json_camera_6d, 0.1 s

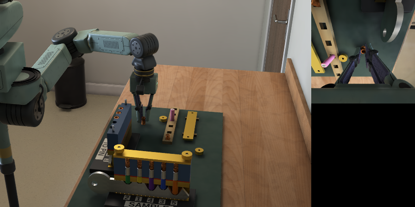R -40 40 1509, -2 90 44, -99 -8 12, 12. Base. Camera 744, 2 -90 -44
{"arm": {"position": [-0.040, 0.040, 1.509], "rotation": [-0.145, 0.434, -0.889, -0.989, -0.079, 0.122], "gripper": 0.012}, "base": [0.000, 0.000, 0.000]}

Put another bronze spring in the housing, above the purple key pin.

{"arm": {"position": [-0.040, 0.039, 1.509], "rotation": [-0.145, 0.433, -0.889, -0.989, -0.079, 0.122], "gripper": 0.007}, "base": [0.000, 0.000, 0.000]}
